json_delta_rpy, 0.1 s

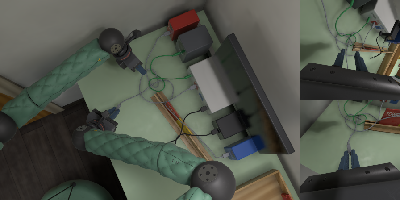R 685 -14 867, 69 -17 -70, -12 -99 12, 9. L 876 -39 929, -2 -53 -85, -43 -76 49, 31. Base. Camera 597 -188 2133, 15 5 -99, 42 -91 2

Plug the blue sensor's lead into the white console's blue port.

{"right": {"position": {"x": 3.4, "y": -5.1, "z": 2.7}, "rotation": {"roll": -1.9, "pitch": -1.2, "yaw": 3.2}, "grip": 0.00}, "left": {"position": {"x": -0.1, "y": 0.3, "z": 0.1}}}
